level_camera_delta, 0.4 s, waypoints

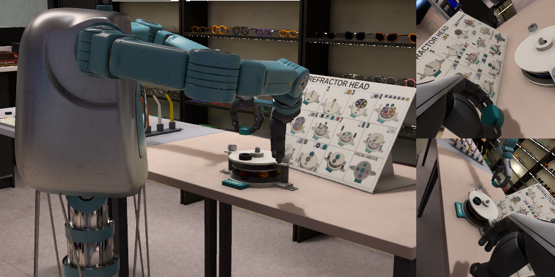R 167 350 1467, 0 100 0, 8 0 100, 32, tips 15 23 125, 24 70 126, 6 70 125. L 115 372 1908, 0 100 0, -97 0 24, 32, tips 14 -22 124, 25 -70 125, 6 -69 125. Base. Camera 1340, 0 21 98, 100 0 0

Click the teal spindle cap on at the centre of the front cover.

R500500500500500500501t500500500i500500500m500500500 L512479354499542500486t501480495i498511497m500509497 B500500500
